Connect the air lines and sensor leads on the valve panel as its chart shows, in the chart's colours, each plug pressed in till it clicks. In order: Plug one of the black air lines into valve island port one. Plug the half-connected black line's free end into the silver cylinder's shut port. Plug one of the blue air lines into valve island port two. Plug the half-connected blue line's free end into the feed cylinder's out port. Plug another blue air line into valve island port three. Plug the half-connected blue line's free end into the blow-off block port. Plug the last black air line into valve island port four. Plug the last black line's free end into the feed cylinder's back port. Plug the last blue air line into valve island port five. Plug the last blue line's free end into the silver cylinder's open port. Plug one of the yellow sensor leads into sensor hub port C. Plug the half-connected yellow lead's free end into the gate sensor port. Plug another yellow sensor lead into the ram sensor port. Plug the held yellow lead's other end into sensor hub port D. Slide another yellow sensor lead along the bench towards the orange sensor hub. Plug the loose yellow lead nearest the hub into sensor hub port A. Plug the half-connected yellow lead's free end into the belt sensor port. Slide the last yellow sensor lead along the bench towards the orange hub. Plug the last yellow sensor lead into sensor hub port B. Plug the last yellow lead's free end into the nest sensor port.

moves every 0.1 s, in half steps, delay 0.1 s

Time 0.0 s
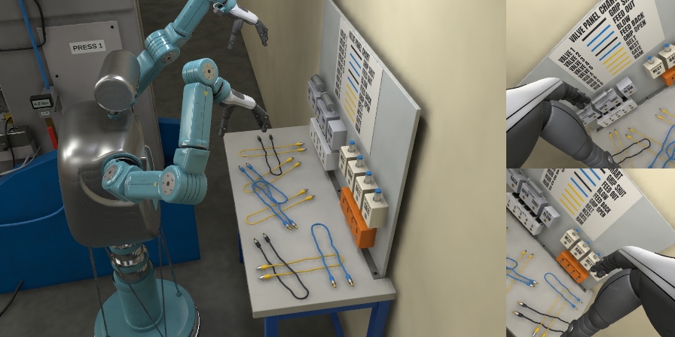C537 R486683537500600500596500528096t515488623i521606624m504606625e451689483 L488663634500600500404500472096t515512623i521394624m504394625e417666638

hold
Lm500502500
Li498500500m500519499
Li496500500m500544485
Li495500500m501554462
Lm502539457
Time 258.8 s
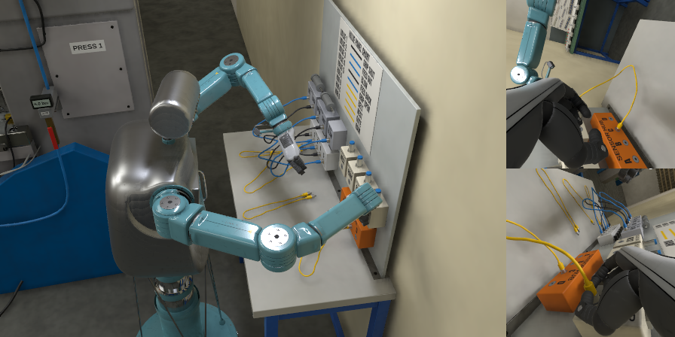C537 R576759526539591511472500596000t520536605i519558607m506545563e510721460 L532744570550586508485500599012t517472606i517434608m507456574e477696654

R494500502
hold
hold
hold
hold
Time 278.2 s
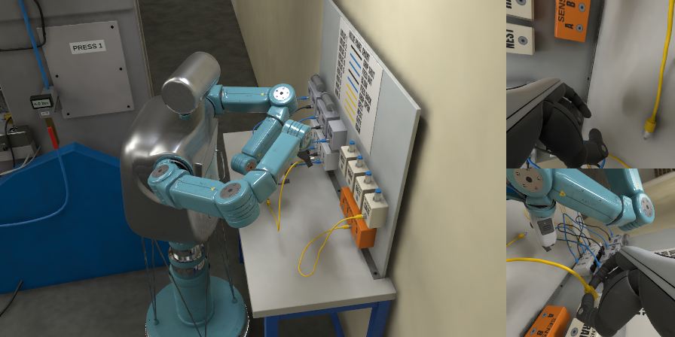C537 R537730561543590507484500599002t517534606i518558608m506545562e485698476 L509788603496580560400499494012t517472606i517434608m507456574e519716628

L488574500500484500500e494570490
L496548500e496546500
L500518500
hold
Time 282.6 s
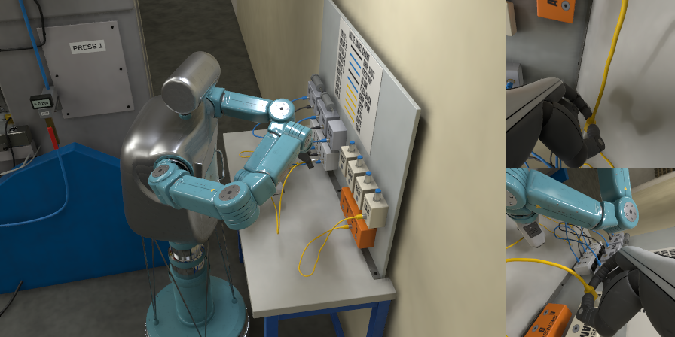C537 R538731558543590507484500599003t517534606i518558608m506545562e484699475 L508795601487579559402500479002t518465606i519442608m507455563e518725623

R530526405 L574428509500508500500i501508495e503422536
R530528401498500502500 L574426495498524500500e499424536
R530528399498500502500 L567434476496540500500e495436530
R532528399 L552448458494552500500i501509495e493448522
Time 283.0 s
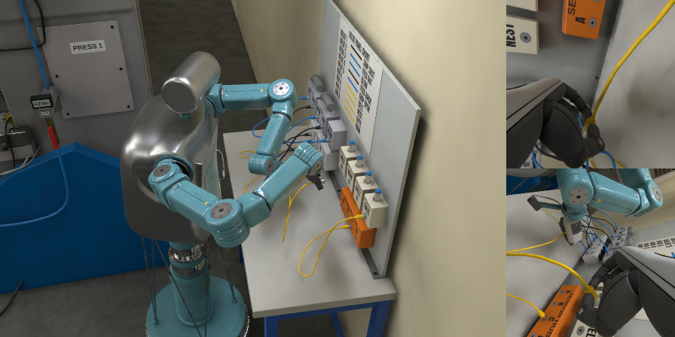C537 R544737538542590507484500599003t517534606i518558608m506545562e479706467 L523781601494580560400499490002t518465606i519442608m507455563e519710631

R532528399 L538462447492560502500t501491495i501511493e493458518
R532530401500502502500t501506498i502492494m500500501 L530470445492564502500t502489494i502512492e493464522
R532528401 L528472445492564502500t502487493i503514491
R532526401498500502500e500508498 L526472447492562502500t502485493i503515490
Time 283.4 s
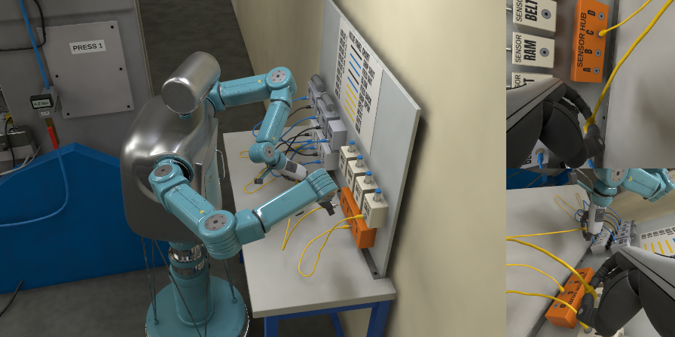C537 R550743517541591507485499599003t518534606i519558607m506545562e475712463 L532773590517583553405499533001t518465605i521442607m507455563e517701636

R530526401t501507498i502491494 L524474449492562504500t502484492i500516489
R527524411498500502500t500509496i502490493 L522476453494564504500
R523524427t500511495i502488492 L522480457494564506500
R516512459t501513494i502487491 L521482461494562508500
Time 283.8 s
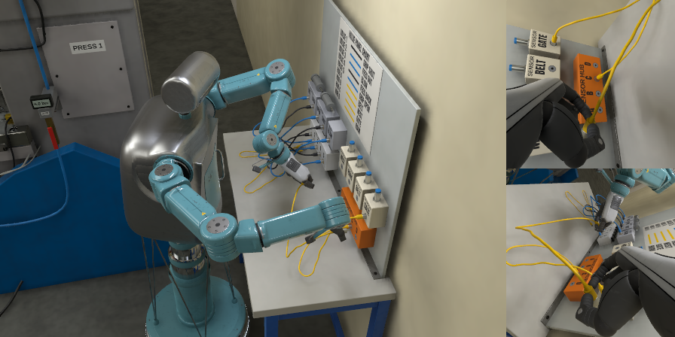C537 R556748498540591507484499599003t518534606i519557607m506545563e475714463 L537768579536586537429499571001t518465605i519442607m507455563e516697643

Rt501515493i502485490 L519482463494562508500e496500552
Rt501511495i502488492 L522480459496564508500e495496540
R500500500t500506498i501492495m500500499 L526476451496562508500e495494520
L534468435496552508500
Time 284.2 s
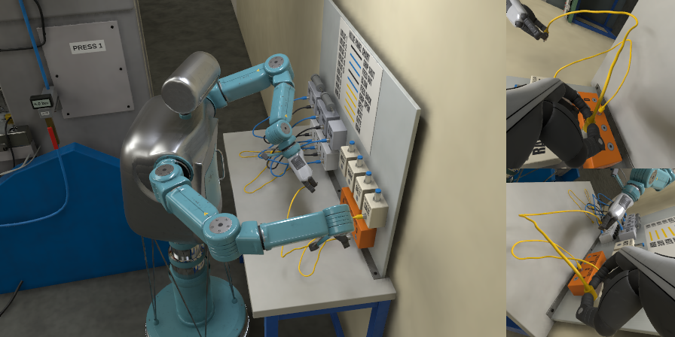C537 R557749494540591507484500599002t518534606i518557607m506545563e477715464 L542764569544588517468498595001t518465605i519442607m507455563e516696653

L543460420496540506500
L545456410496524502500
L545462408498512500500
L543490414
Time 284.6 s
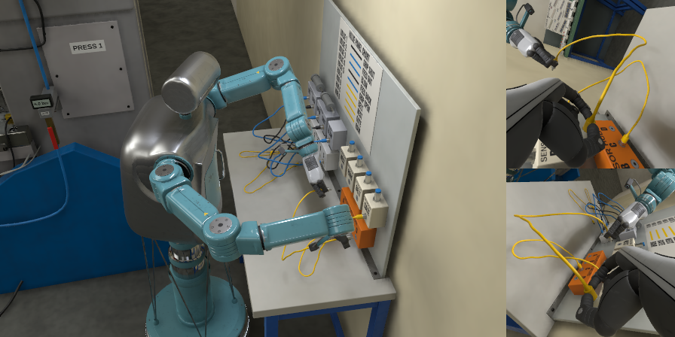C537 R558749494540591506484500599003t518534607i519557607m506545562e477715464 L550756552544590504492500600001t518465605i519442607m507455563e516695646

L537526425e503536418
L524570455e504546444
L511600482e507550474
L506614496498500500500
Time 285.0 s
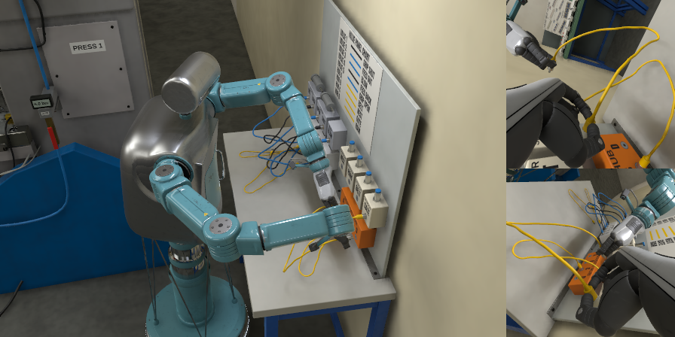C537 R558749494540591506484500599003t518534607i519557607m506545562e477715464 L557763539543590504493499600001t518465605i519442607m507455563e517702630

L508614496e510584490
L516604495e508604492
L526590495e500608492
L540566501e494592492
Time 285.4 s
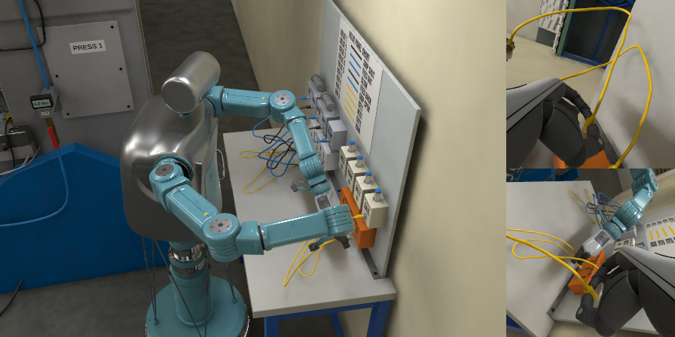C537 R558749494540591506484500599003t518534607i519557607m506545562e477715464 L559786538543590503493500600001t518465605i519442607m507455563e519719627

L546540508e492568490
L534518507e494536494
L514506503
Lt502486494i503515490
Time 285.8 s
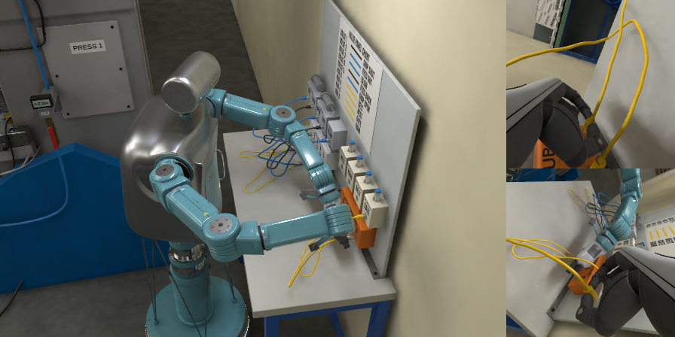C537 R558749494540591506484500599003t518534607i519557607m506545562e477715464 L567793539543590503493500600001t518465605i519442607m507455563e517733625

Lt502491496i502512492m500499499
R500500500 Lt501495498i501508495
Li502508495
hold
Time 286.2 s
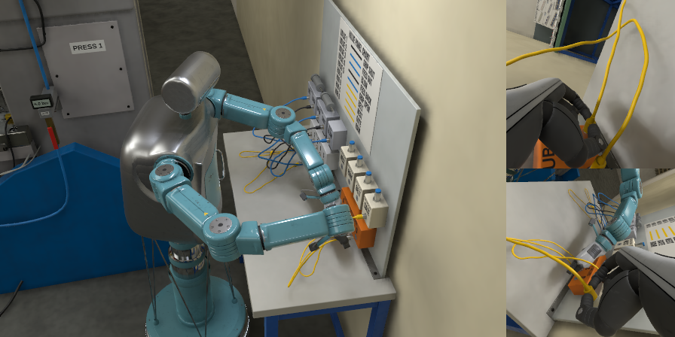C537 R558749494540591506484500599003t518534607i519557607m506545562e477715464 L567793539543590503493500600002t519466606i518442607m507454562e517734625

Lm500501501
hold
L506504494500498494500
L513508486500496490500e493512482
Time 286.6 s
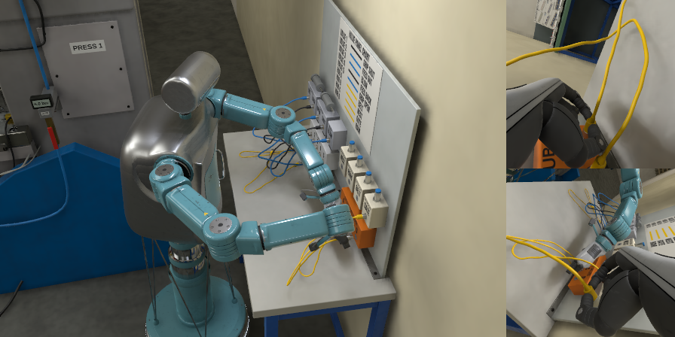C537 R558749494540591506484500599003t518534607i519557607m506545562e477715464 L567793539544590503493500600002t519466606i519443607m507455563e517734625

L514506489500498492500e493518482
L514502497e496514488
L514500503e498508494
L512500502
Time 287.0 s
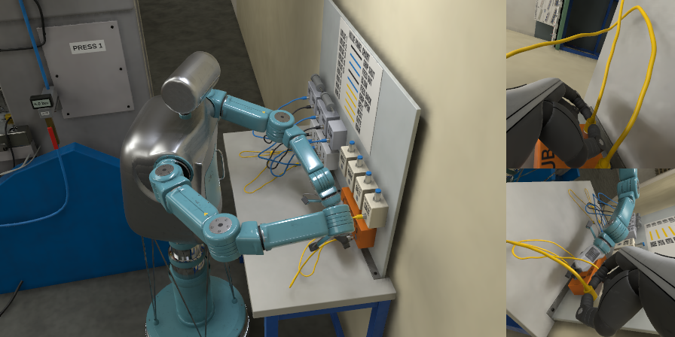C537 R558749494540591506484500599003t518534607i519557607m506545562e477715464 L570794537547588504492500600002t519466606i519443607m507455563e516736622

L510498500
L506500500t500492498i501509495
Lt500490497i502510494
Lt500488495i502512493
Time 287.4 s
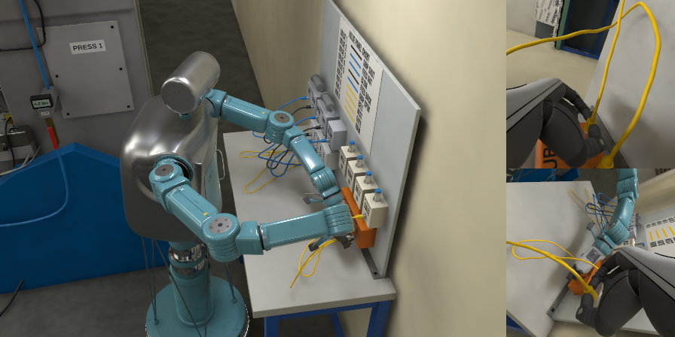C537 R557749494540591506484500599003t518534607i519557607m506545562e476715464 L571794537548588504492500600002t519466606i519443607m507455563e515737621

Lt500487493i502513491
Lt500485492i500514490
L504500502500502500500t501484492i502516489
L506498504500504500500t501484492
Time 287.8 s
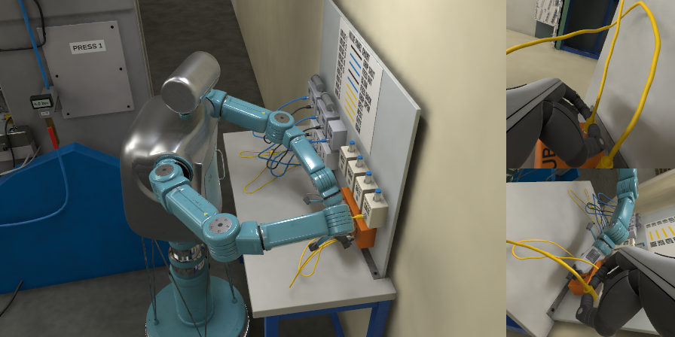C537 R557749494540591506484500599003t518534607i519557607m506545562e477715464 L571794537548588504492500600001t519465606i519443607m507455563e515737621

L512498506500504500500
L518498509
L524498511
L527500515
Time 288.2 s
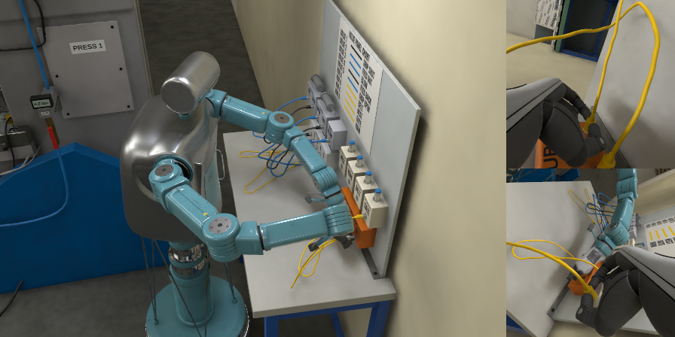C537 R557749494540591506484500599003t518534607i519557607m506545562e476715464 L572794537547588502495501600001t520465606i519443607m507455563e515737621

L525500517
L521500519
Rt499507497i501493496m500500501 L510500512
L498500502
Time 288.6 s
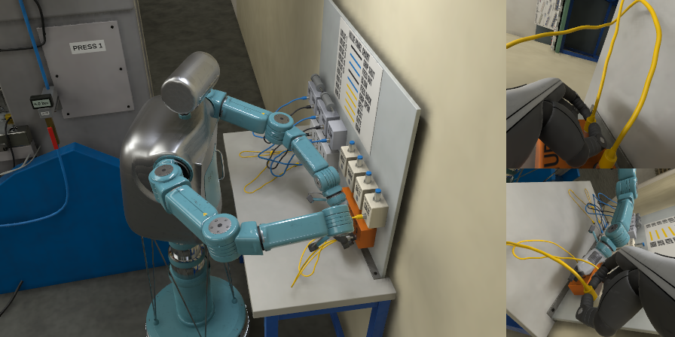C537 R557749494540591506484500599003t518534607i519558607m506545562e476715464 L573794537547588502495501600001t520465605i518442607m507455563e515737621

L494500500
hold
Lt500486493i504515489
L498498500t500485492i504517488
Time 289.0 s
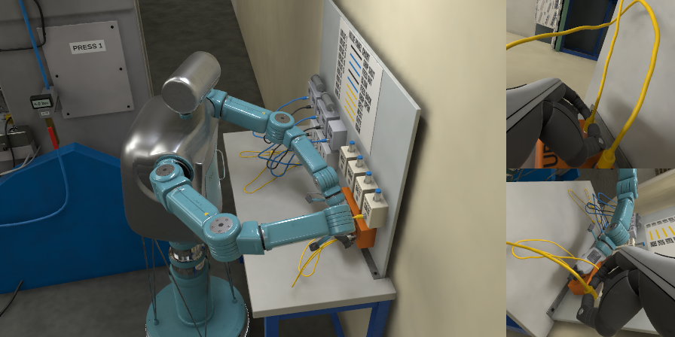C537 R558749494540591506484500599003t517534606i518558607m506545563e477715464 L573794538548588503494500600001t519465606i518442607m507455563e515737622

hold
Lt500490495i502512492
L500500500t500498499i500503499
L492494498t500501500i497499500
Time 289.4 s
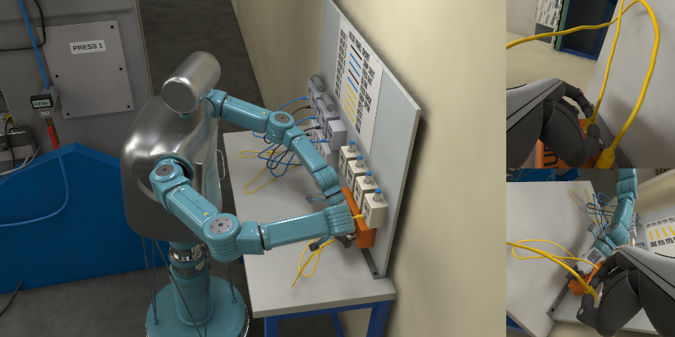C537 R558749494540591506484500599003t517534606i518558607m506545563e477715464 L573794538548588503494500600001t519466606i524443607m507455563e515737622

L474472495i494498500e507494518
L454446496t501502499i499499499e513482530
L446420502t500503500i499497500
L450404510t500506501i499493500m500501505
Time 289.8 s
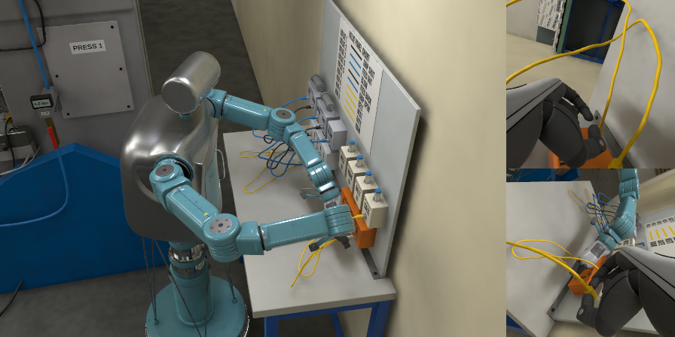C537 R558749494540591506484500599003t517534606i518558607m506545563e477715464 L566786537548588502494501600004t519467606i519441607m507455563e517736625

L458396510502502500500t499504501m500502507
R500502508 L468392511m500502508
R499502536 L478390509500504500500m500500506
R498504564 L483396517500506500500m500499504e503440522
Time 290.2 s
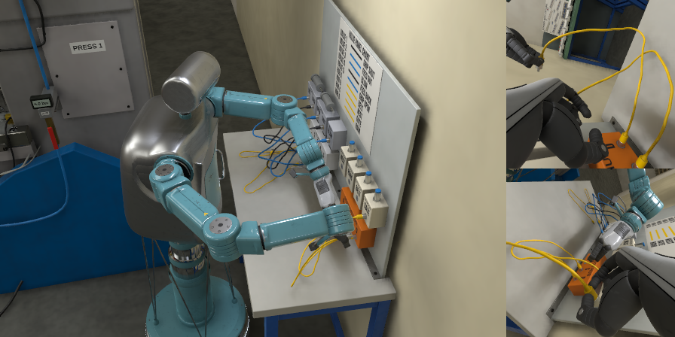C537 R557750495540591506484500599003t517534606i518558607m506545563e477715464 L558765539548587502495500600011t518472607i518434607m507458571e519725632

R499506588500498502500 L476414545500506500500
R498508600500496502500e515492515 L467438573502506500500
R498508606 L461466593500506500500
R496508604500498500500t501509496i502491495 L458484603500506500500
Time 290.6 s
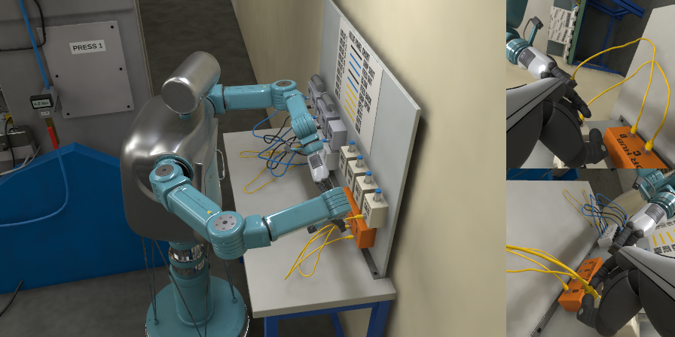C537 R557751514539592506483500599003t517534606i518558607m506545563e479715465 L553748550549587500500500600012t518472607i518434607m507456573e520715642

R496510602500496500500t501507496i501493495 L456496606502506502500m500500501
R496508604e533496531 L456496606502504502500
R496506604502496500500t501507497e537492537 L454496606500504502500
R496506604e536490541 L454494606500504500500
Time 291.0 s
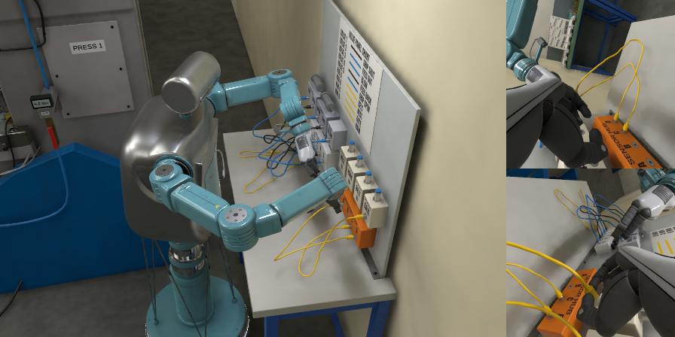C537 R557753535539592507481501598003t517534606i518558607m506545563e485714471 L543747571550587498503500600012t518472607i518434607m507456574e518715664

R498508604500498502500e540490550 L456494606502506500500
R498510600500498502500e538492551 L456496604502506502500
R507512590e536496553 L456496604502506502500
R517512575502498500500 L458494603
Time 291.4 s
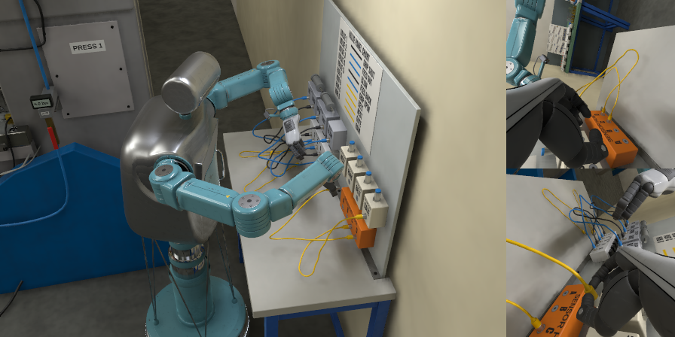C537 R556755557538592508479500598003t517534606i518558607m506545563e493712481 L534745593550587496508500600012t518472607i518434607m507456574e508716686

R532518545 L461494593500504500500
R539518521 L469496573
R528512505t501508496i502491495 L485500539
Rt501509496
